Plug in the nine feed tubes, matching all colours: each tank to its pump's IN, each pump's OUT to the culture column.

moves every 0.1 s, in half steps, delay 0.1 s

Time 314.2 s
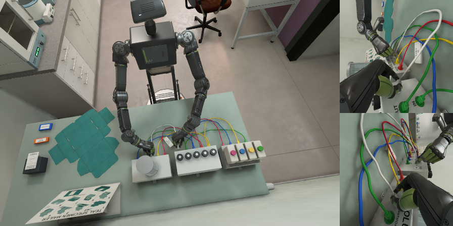C565 R451782300514575435598500521000t517538623i516559625m507545562r490543556l478542551e400739395 L497767311500576435600500499001t515464624i516441625m507455563r490457556l478458551e544736411

L499500498500492500500
L498500491500484500500
Rt496521491 L498500491498482499500
L500500492498486499500
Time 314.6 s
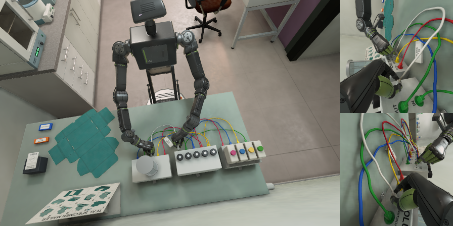C565 R451782300514575435598500521000t517538623i516559625m507545562r490543556l478542551e400739395 L497767310503576435600500505001t515464624i516441625m507455563r490457556l478458551e543736411

L500500492500492500500
L501500490
L503500490
L502496492
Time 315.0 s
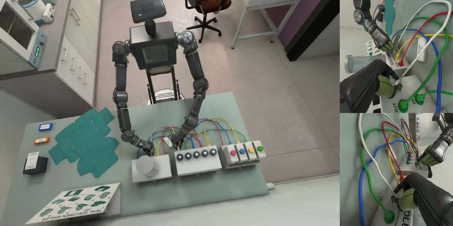C565 R451782300514575435598500521000t516537623i516559625m507545562r490543556l478542551e400739395 L497768308508576435599500512001t515464624i516441625m507455563r490457556l478458551e542736410

L505496491t500489496i502512496
L505496489t500486495i502514494
Lt500484494i503517493
Lt500481493i504519492
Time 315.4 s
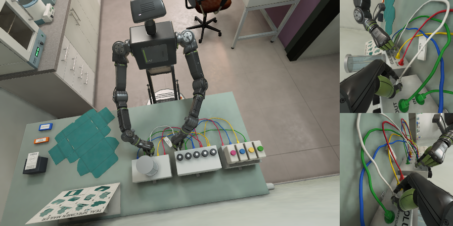C565 R450782300514575435598500521000t515537623i516559625m507545562r490543556l478542551e400739395 L497768307508576435599500512001t517464623i516441625m507455563r490457556l478458551e541735409

Lt500479492i504521491
Lt500476490i504524489
Li501524489
Lt500477490
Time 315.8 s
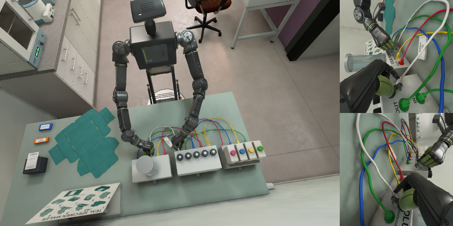C565 R450782300514575435598500521000t515537623i516559625m507545562r490543556l478542551e400739395 L497768307508576435599500512000t517463623i519441625m507455563r490457556l478458551e540735409

R500496492t498524490i505472486 Lt501474489i505526488
R499496489t499526488i506470484 L507500491t501473487i505528486
R498496485 L508500486t501472487
R499496481 L509498482
